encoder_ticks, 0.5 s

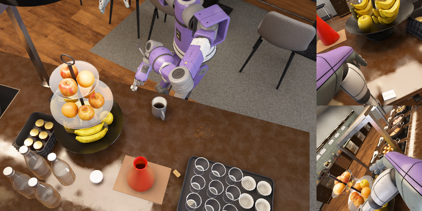R joints 105 39 -49 136 -124 90 -29, 404 -6 1421, 43 87 -25, 86 -47 -17, 96, tips 15 -12 123, 21 106 124, 4 106 125, -13 107 122. L joints 97 41 -110 138 41 -99 150, 362 114 1002, 13 -22 -97, -72 -69 6, 72, tips 15 12 123, 15 -106 124, 6 -44 75, -10 -40 67. Torso joints 521. Camera 754 954 2225, -29 -45 -85, -88 48 4
3246,2496,1496,3591,640,3073,1719,96,15,-12,123,21,106,124,4,106,125,-13,107,122,3151,2512,801,3616,2515,927,3754,72,15,12,123,15,-106,124,6,-44,75,-10,-40,67,521

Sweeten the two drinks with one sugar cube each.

3245,2496,1496,3591,640,3073,1719,96,15,-12,123,21,106,124,4,106,125,-13,107,122,3144,2472,758,3614,2495,926,3762,72,15,12,123,16,-106,124,6,-43,75,-10,-40,67,521
